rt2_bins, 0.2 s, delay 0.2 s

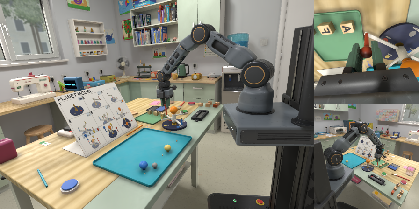R 508 -260 102, 0 0 -100, -92 39 0, 22. Base. Camera 349 844 437, 18 -94 -28, -98 -17 -8

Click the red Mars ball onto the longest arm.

0 128 128 123 128 128 128 254 128 128 128
